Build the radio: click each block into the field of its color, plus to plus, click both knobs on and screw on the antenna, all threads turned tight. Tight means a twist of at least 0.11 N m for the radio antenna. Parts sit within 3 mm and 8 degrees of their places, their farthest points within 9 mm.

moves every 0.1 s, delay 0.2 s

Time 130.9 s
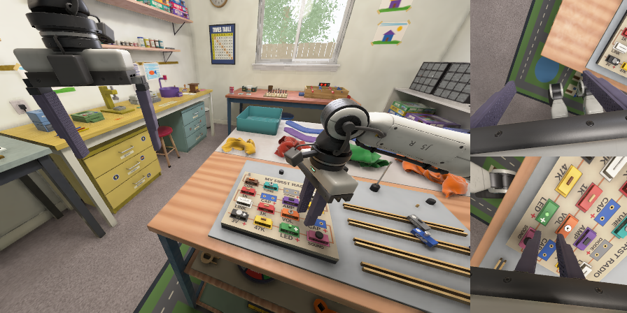C532 R553593317499600500480500598029e622543283 L440544320500600500597500524128e409490252

R561500489499481499500
R562500489499481499500
R562500489500481499500
R562500489500481499500e509504452 Le501500500
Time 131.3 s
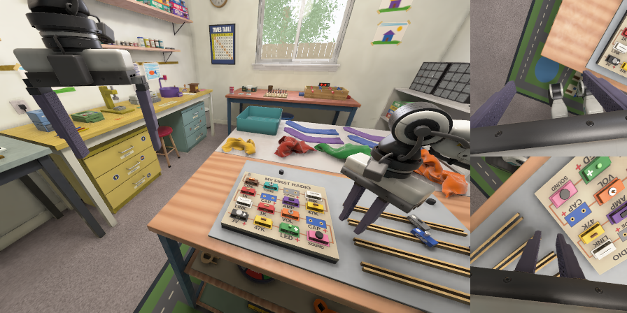C532 R580593312499600500453500588029e634543259 L440544320500600500597500524128e409490252

R562500489500481499500
R561500489500482500500
R561500489500482499500
R561501489500481499500
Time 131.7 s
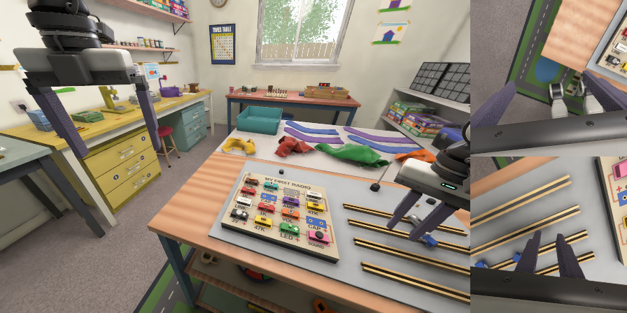C533 R608593307499600500430499572029e637544238 L440544320500600500597500524128e410490252

R562504489500481499500
R558505490500482499500
R551506492501484499500
R538506494501488499500
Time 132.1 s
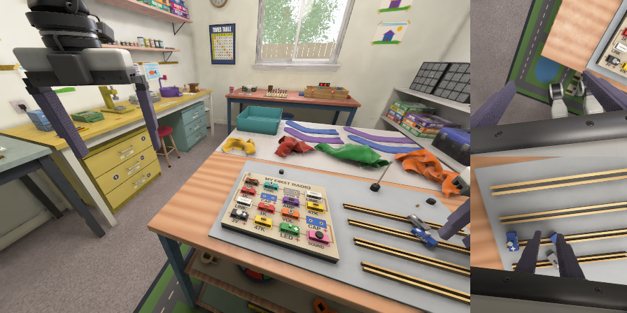C532 R635594302499600500413499550029e637543229 L440544320500600500597500524128e410490252

R522504497500493498500
R510502500500497498500
hold
hold
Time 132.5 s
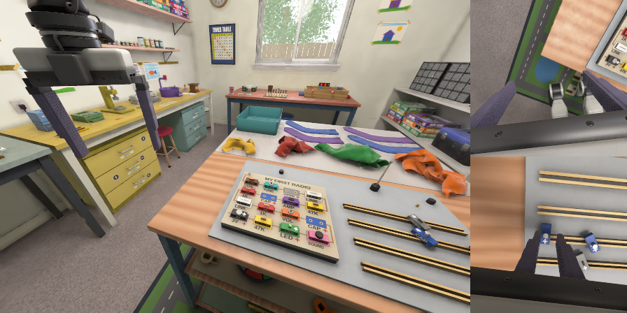C532 R649596300499600500407500536029e637543227 L440544320500600500597500524128e410490252

hold
R500509501505498498500
R501518501509497497500
R500518500507498498500
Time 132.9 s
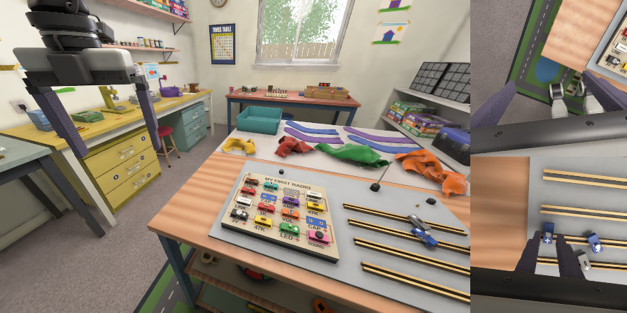C532 R649596300501600501406500535029e637543225 L440544320500600500597500524128e410490252

R499514500503499499500
R500510501
R500506500500500500471
R500502500
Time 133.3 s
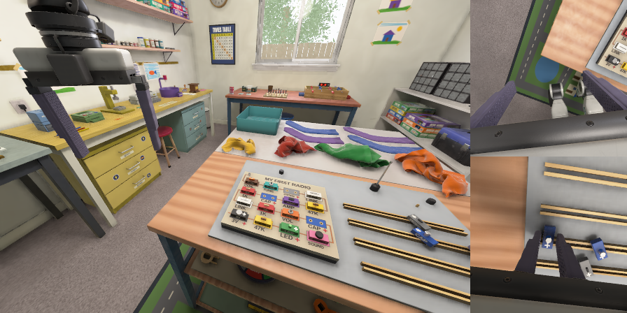C533 R649604300503600509405500533029e636544220 L440544320500600500597500524128e410490252

hold
hold
hold
hold
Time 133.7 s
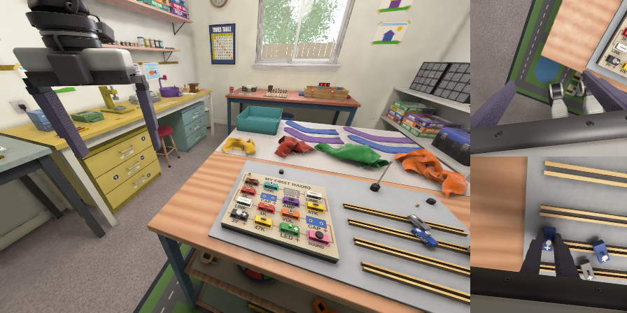C532 R649605300503600509406500533019e636544220 L440544320500600500597500524128e410490252

hold
R499496500
R497489501500501500500
R489477503500505500500
R479469505499511500500e502500509
R464470508498518501500e503500516
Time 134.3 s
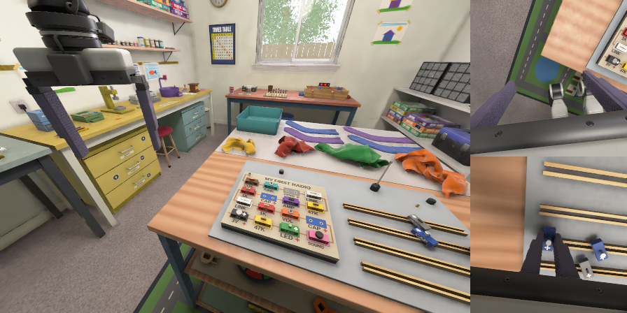C532 R648601300503600509406500534019e636543221 L440544320500600500597500524128e410490252

R452476511498523501500e504499523
R445487512498526501500e504500527
R443496513499528502500
R443500514499528503500
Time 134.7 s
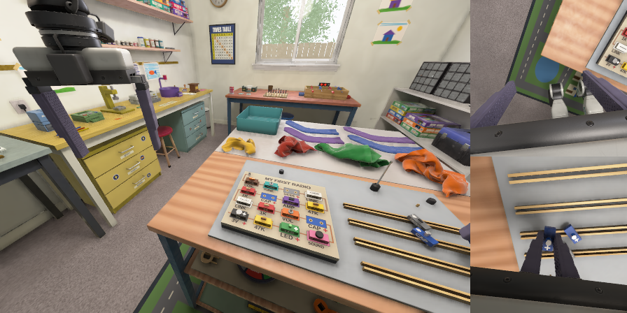C532 R631589304506600507420501560019e637543230 L440544320500600500597500524128e410490252

R442501513498528503500
R442501513499529502500
R442500514500529502500
R442500514499528503500
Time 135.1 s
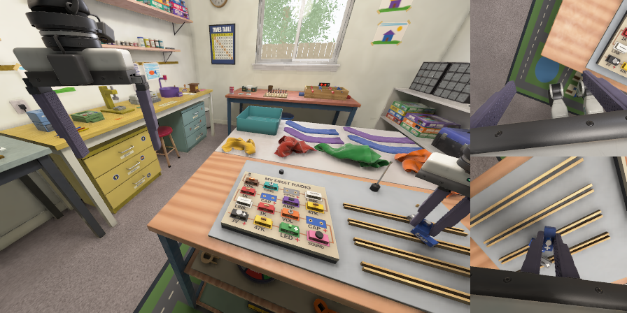C532 R605589310505600502452501588019e637542248 L440544320500600500597500524128e410490252

R442501514499528503500
R443502514500529502500
R444504513501528502500e478501545 Le500500500
R449506512501525502500
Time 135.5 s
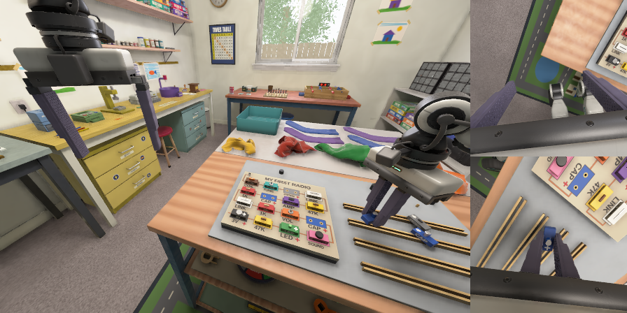C533 R579589316503600500493501600019e630544271 L440544320500600500597500524128e410490252

R457506510501522502500
R472505507501515502500
R486502504500507502500
R495501501500502501500
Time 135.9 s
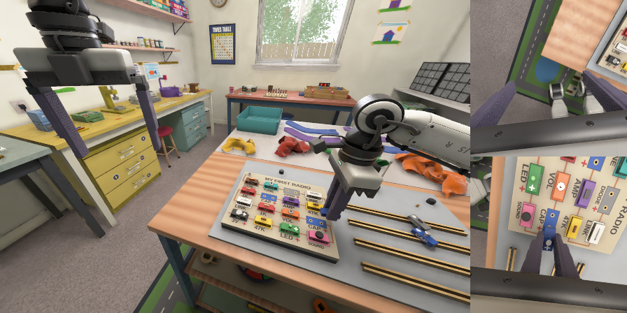C533 R559592320501600500528500596019e620544285 L440544320500600500597500524128e410490252

R499500500
hold
hold
hold
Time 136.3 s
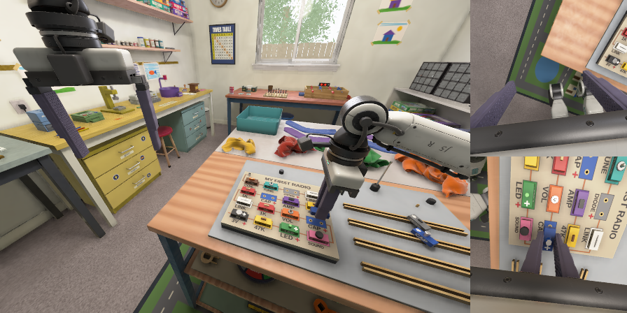C532 R556592321500600500531500595019e620545286 L440544320500600500597500524128e410490252

R500505500
R501510501500501500500
R501512500
R500512500
R500509500
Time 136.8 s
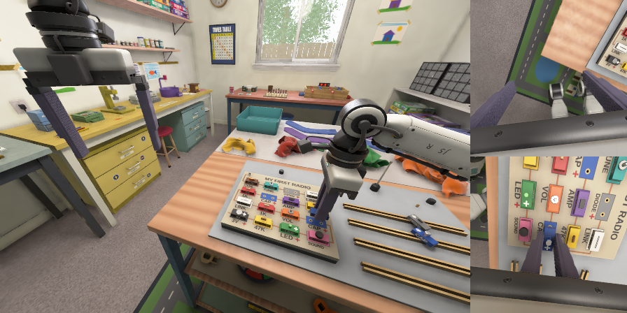C532 R557595321500600500532500595019e620546285 L440544320500600500597500524128e410490252

R500505500
R500504500
R500505500
R500509500
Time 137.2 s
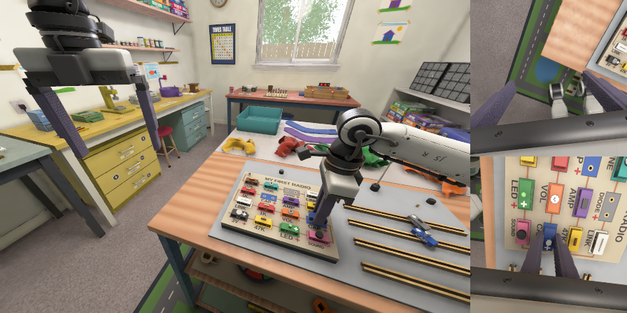C532 R557598321500600500532500595019e621546285 L440544320500600500597500524128e410490252

R500513500
R500516500
R500518500
R500516500
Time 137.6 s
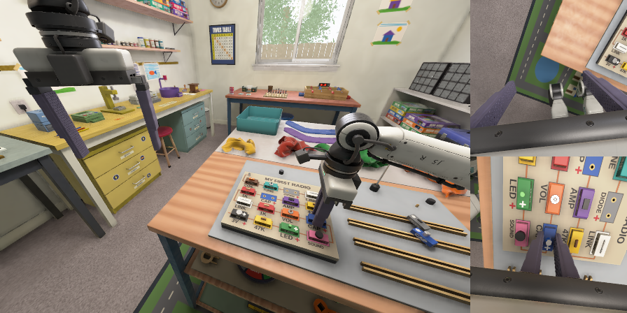C532 R557601321500600501532499595019e621547285 L440544320500600500597500524128e410490253

R500517500
hold
R500516500
R500512500
R500508500
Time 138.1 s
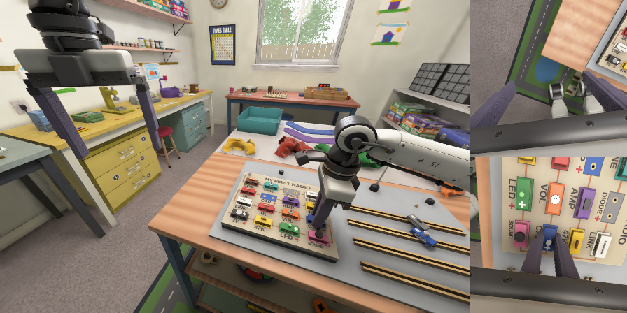C532 R557601322500600501532499595019e621547285 L440544320500600500597500524128e410490253

R500507500
hold
hold
hold
R500504500
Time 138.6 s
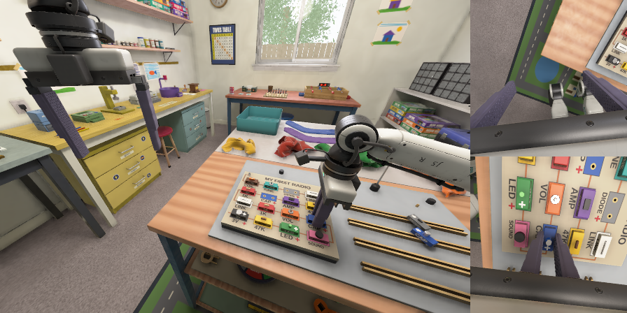C532 R557601321500600501532499595019e621547285 L440544320500600500597500524128e410490253

R500501500
R500500500
R500499500
R500498500
hold
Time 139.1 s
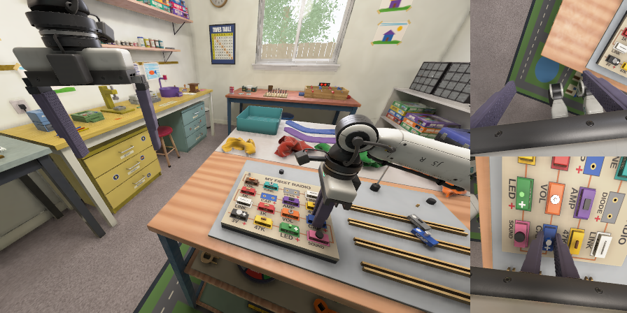C533 R557601321500600500532500595019e621547285 L440544320500600500597500524128e410490252

hold
R500498500500500500510
hold
hold
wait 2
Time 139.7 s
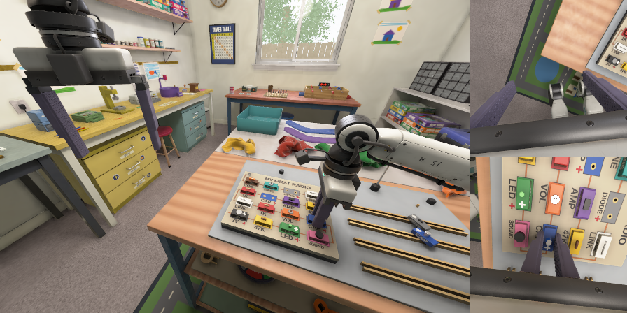C533 R557601321500600500532500595027e621547285 L440544320500600500597500524128e410490252

hold
R500498500
R500493500
R501487500
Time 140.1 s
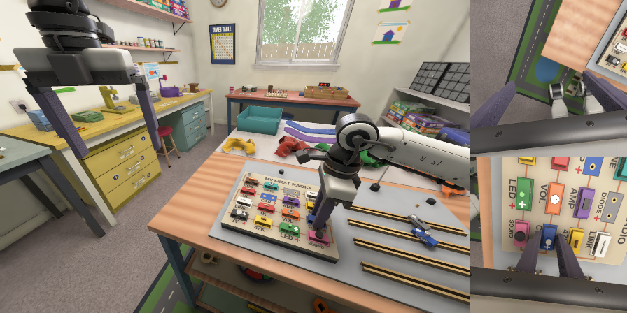C532 R557600321500600500532500595029e621547285 L440544320500600500597500524128e410490252

R505482500500502500500
R516484500500507500500
R531492500500512500500
R545498501500517500500
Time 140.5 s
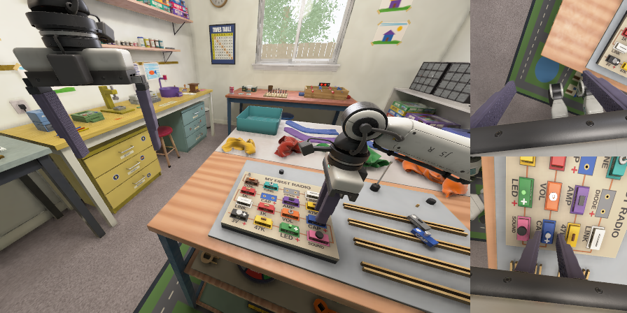C532 R560593321500600500536500593029e622545283 L440544320500600500597500524128e410490252

R554500501500521500500
R558500500500523500500
R559500500500524500500
R559500501500524499500
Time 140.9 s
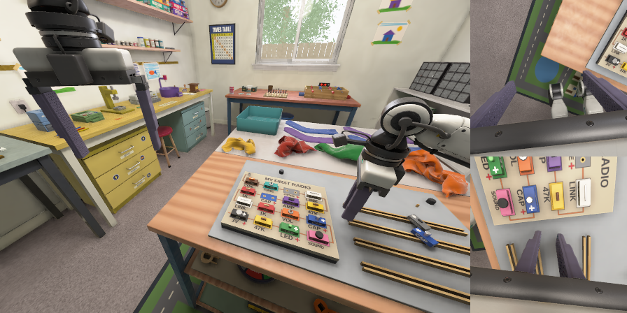C532 R582593321499600500562500578029e631544267 L440544320500600500597500524128e410490252

R559501501500523499500
R559502501500523499500
R559503501500523499500
R555505501500522499500e504500485
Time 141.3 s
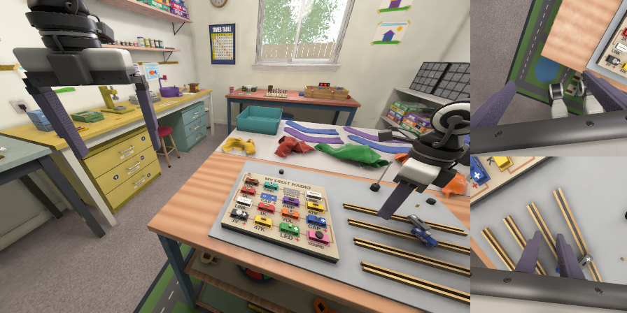C532 R609593322499600500586500551029e636542254 L440544320500600500597500524128e410490252

R549506501500519499500e502502490
R536505501500514499500e501501494
R521504500500508499500e501500497
R509502500500504499500
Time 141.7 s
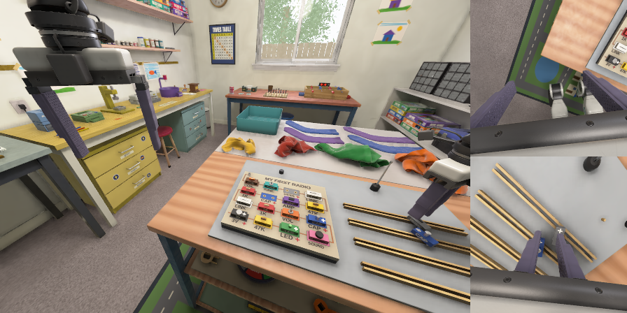C532 R630595322500600500597500524029e636542249 L440544320500600500597500524128e410490252

hold
hold
hold
R497498503
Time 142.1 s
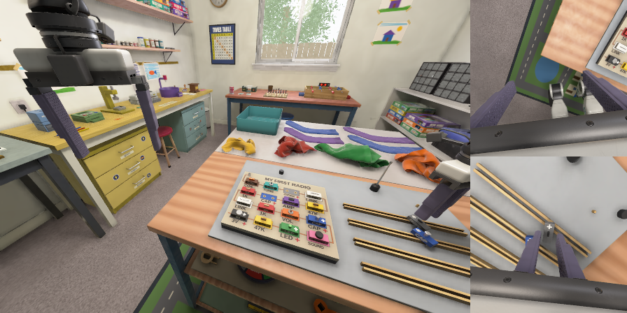C532 R632596322500600500598500520029e636543249 L440544320500600500597500524128e410490252

R493497508
R484498519
R476500529
R473502533
